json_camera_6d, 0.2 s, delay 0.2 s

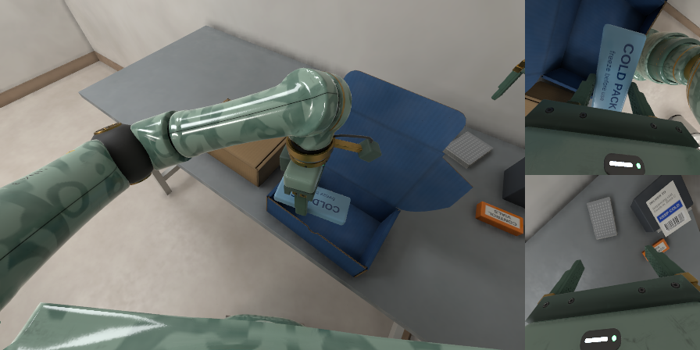R 555 -138 482, 20 44 88, 53 70 -47, 109. L 87 39 452, 12 61 78, -40 75 -53, 58. Base. Camera 545, 0 -56 -83
{"right": {"position": [0.555, -0.138, 0.482], "rotation": [0.823, -0.561, 0.095, 0.534, 0.704, -0.468], "gripper": 0.109}, "left": {"position": [0.087, 0.039, 0.452], "rotation": [0.908, 0.253, -0.335, -0.402, 0.750, -0.526], "gripper": 0.058}, "base": [0.000, 0.000, 0.000]}

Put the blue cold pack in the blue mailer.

{"right": {"position": [0.574, -0.138, 0.498], "rotation": [0.830, -0.554, 0.070, 0.517, 0.715, -0.471], "gripper": 0.109}, "left": {"position": [0.152, 0.049, 0.488], "rotation": [0.758, 0.449, -0.473, -0.644, 0.629, -0.436], "gripper": 0.054}, "base": [0.000, 0.000, 0.000]}
